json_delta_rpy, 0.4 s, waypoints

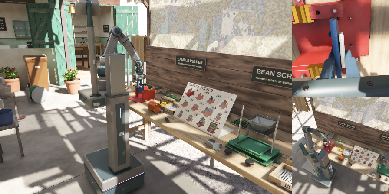R 45 -344 134, 0 1 -100, -1 100 1, 17. Base. Camera -1583 691 652, 79 -54 -31, -56 -83 0

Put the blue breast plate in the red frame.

{"arm": {"position": {"x": 0.5, "y": 0.8, "z": -13.6}, "rotation": {"roll": -0.1, "pitch": 0.0, "yaw": 0.0}, "grip": 0.00}, "base": {"forward": -0.2, "left": 0.0, "turn_left": 0.0}}
